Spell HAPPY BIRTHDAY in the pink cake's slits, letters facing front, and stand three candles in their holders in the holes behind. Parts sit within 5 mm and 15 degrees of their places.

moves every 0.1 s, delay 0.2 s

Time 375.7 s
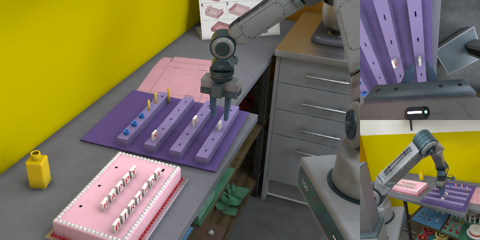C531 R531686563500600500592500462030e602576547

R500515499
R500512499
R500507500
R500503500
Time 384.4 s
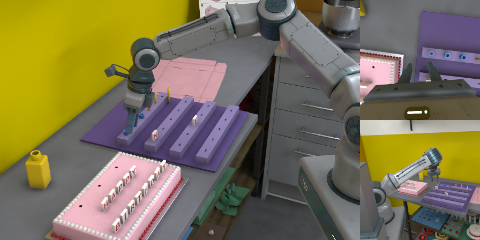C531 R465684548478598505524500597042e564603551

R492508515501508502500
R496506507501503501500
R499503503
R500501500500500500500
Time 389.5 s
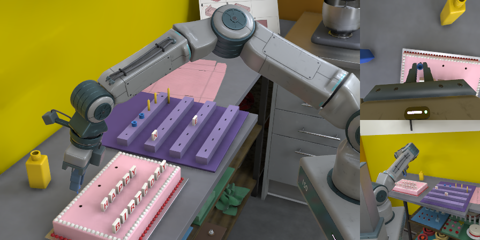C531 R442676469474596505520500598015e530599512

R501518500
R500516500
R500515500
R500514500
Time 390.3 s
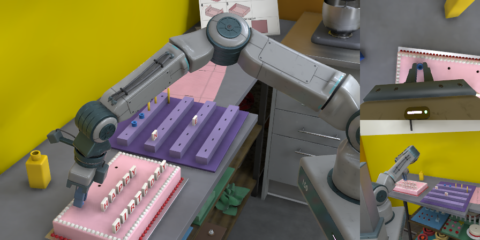C531 R443688469474596506521500598015e528604512

hold
hold
R500501499
hold
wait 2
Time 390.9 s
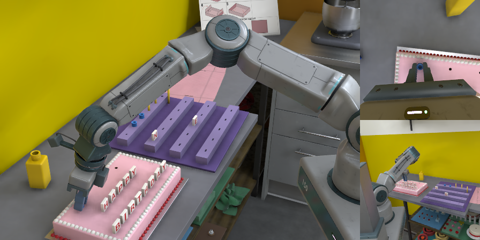C531 R443690469474596506520500598016e528605512

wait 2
R500501499499500499527
hold
R500501499500500500500
R500501499
R500498500
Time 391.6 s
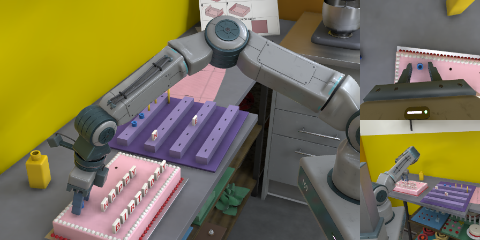C531 R443690469475597505520500598042e528606512

R500494500
R500486503
R501476506
R504475518
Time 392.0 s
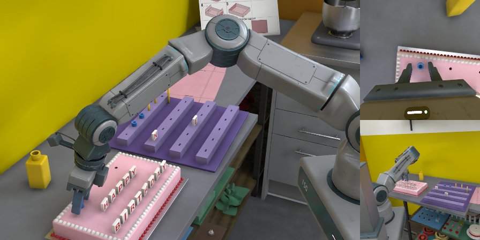C531 R443689468474597505520500598042e528605512

R509481535500502500500
R512490549500504500500
R512496555500504500500
R512501553500504499500
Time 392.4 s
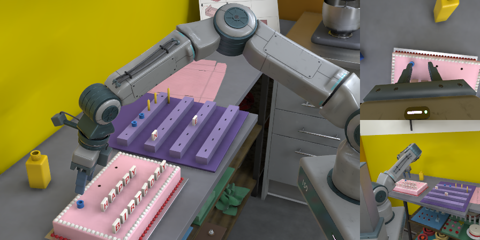C531 R446680478474596506522500598042e532600517

R512503553500504499500
R512503553500505500500
R513503554500505500500
R513503553500505500500
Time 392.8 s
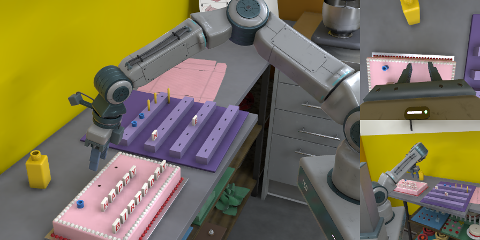C531 R450680498475597507527500596042e541598529

R513503553500505500500
R513503553500505500500
R513503553500505500500
R512503553500504500500
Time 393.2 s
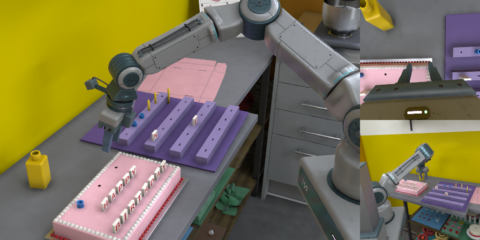C531 R456681523476597509535500594042e550598538

R512503553500504500500
R512504553500504500500
R512504553500505500500
R512504549501504500500
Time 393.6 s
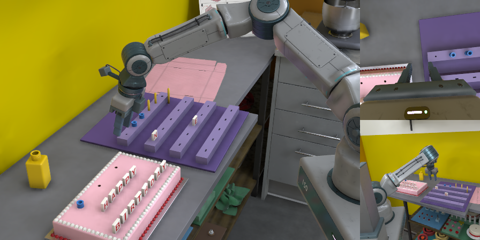C531 R460683544476597510540500592042e558601546

R511505542501503500500
R508506532500502500500
R505508522
R502506513
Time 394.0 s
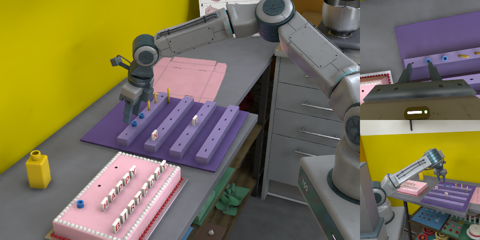C531 R465685564477597512545500589042e563604551

R501504505
R501502502
hold
hold
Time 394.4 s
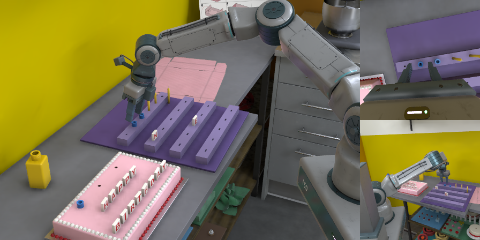C531 R466687568477597511546500589042e564607553

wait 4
R499504499
R499508499
R499512499
R500512500
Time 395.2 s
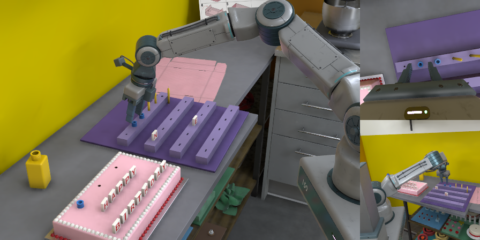C531 R466687568477597512546500589042e564608553

R500511500
R500509500
R500506499
R500503499
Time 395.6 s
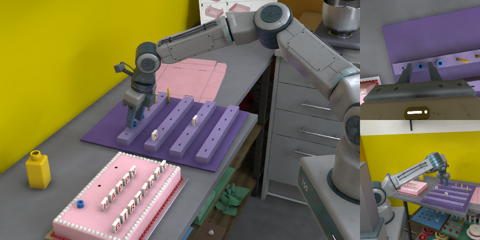C531 R466693568477597512546500589042e563610553

hold
hold
hold
R500500500500500500469
hold
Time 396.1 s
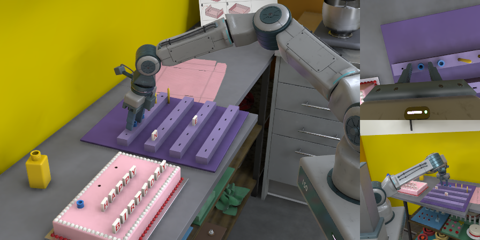C531 R466694568477597512546500589042e563611554

hold
hold
hold
R500500500500500500494
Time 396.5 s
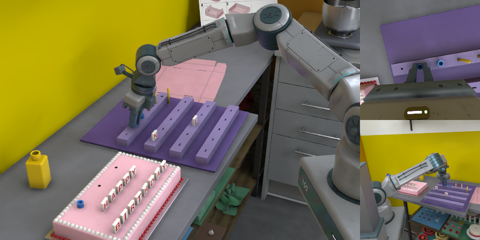C531 R466694568477597512546500589016e563611554

R500497500
R500493500
R500484499
R499473498
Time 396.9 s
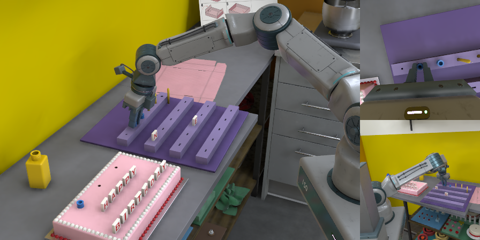C531 R466693568477597512546500589016e563611554

R497465488500499500500
R495463473500498500500
R492471457500497500500
R490481448500496500500
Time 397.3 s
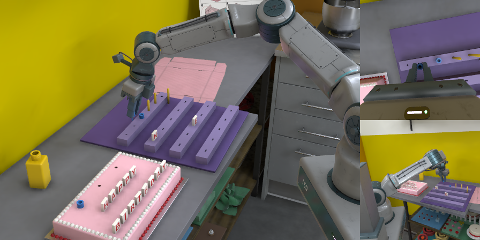C531 R465682565477597511545500589016e564606552

R489491444500495499500
R489495443500495500500
R489497442500495500500
R489497442500495500500
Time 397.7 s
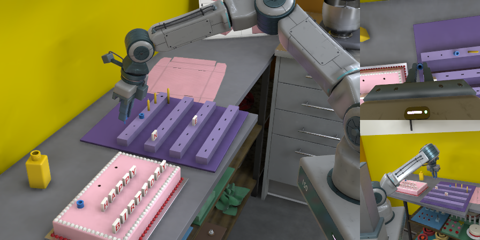C531 R461675544476597510539500592016e561598546

R489498443500495500500
R488498443500495500500
R489498443499495500500
R489498442499496500500
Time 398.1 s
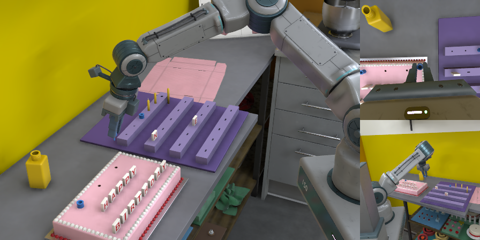C531 R457674520475597509533500594016e554594539

R490499447500496500500
R491501453500497500500
R493503465500498500500
R495505476
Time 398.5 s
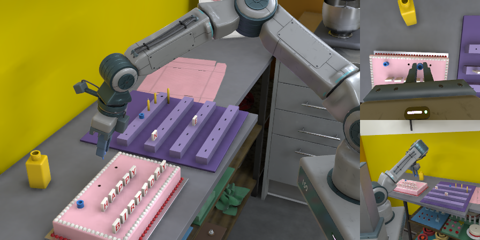C531 R453674497475597507527500596016e545593530

R497505486
R499504493
R500502499
R500501500
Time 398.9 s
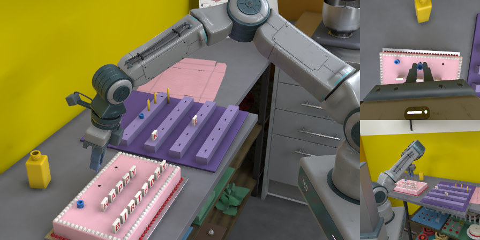C531 R451676488475597507526500596016e540594524

hold
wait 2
R502507500
R503515499
R502519499
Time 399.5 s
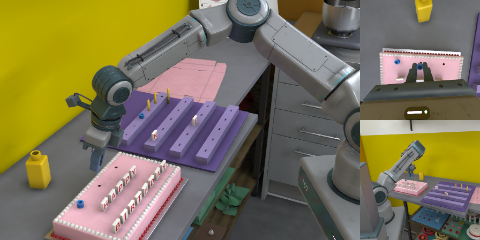C531 R451676488475597507526500596016e540594524

R500518499
R500516500
R500515500
R501514500
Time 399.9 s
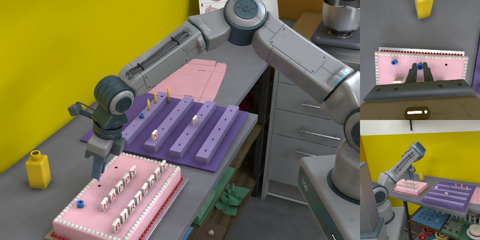C531 R451683488475597507526500596016e539597525

R501514500
R500514499
R500512499
R500508499
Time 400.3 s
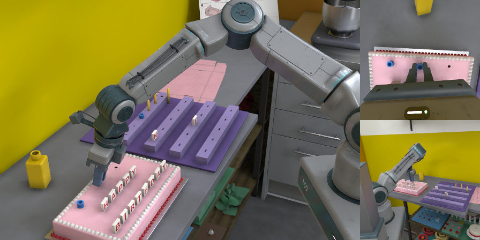C531 R451688488475596507526500596016e538599525

hold
R500503499
R500502499
R500501499
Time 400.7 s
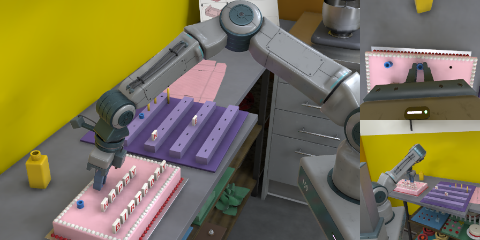C531 R451690488475596507527500596016e537601525

hold
hold
R500502499500499500526
hold
hold
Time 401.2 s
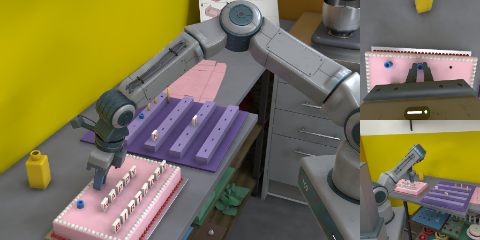C531 R451690488475597507526500596016e537601525

hold
R500499501
R500495501
R500486503
R501477508
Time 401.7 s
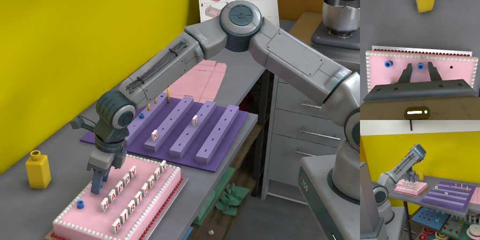C531 R451690488475597507525500597042e537601525

R504476522500502500500
R509484539500503500500
R511492552500504500500
R512498555499504500500
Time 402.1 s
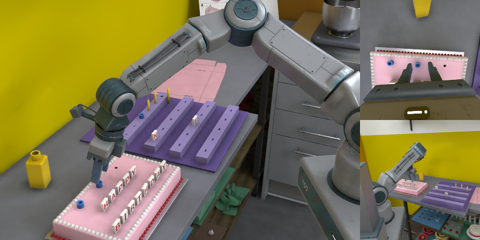C531 R452683491475597507526500596042e540597527

R512501554500504500500
R512503554500504500500
R512503554500504500500
R512503555500505500500
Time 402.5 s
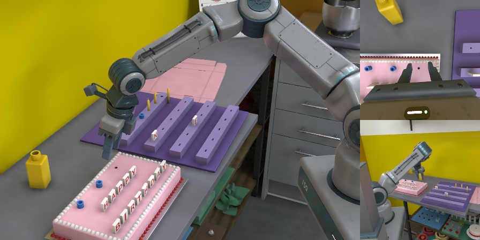C531 R457681513475597508532500595042e550596537

R512502555500505500500
R512502554500505500500
R511503555500505500500
R512503555501505500500
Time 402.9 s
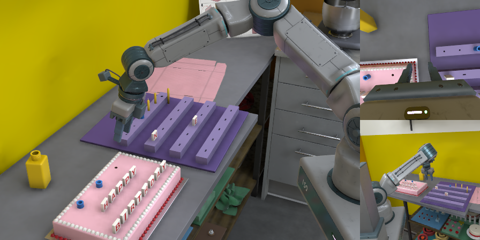C531 R461682536476597509538500593042e558598545

R512503555501505500500
R512503554500504500500
R511504550500504499500
R510505544500503500500
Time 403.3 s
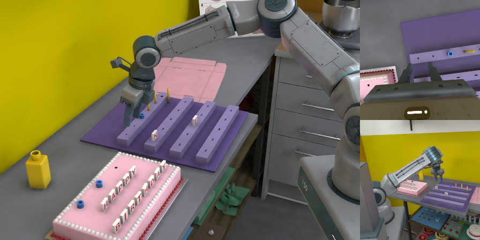C531 R466683558476596512544500590042e565602551

R507506533500502500500
R505507524
R503506513501501500500
R501504505
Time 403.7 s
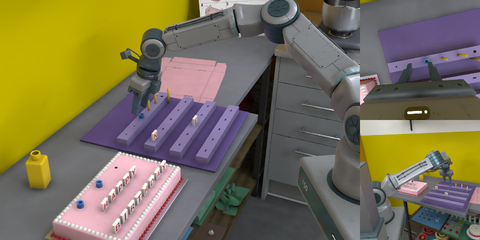C531 R470685577477597512548501588042e568607555

R500502502
hold
hold
hold
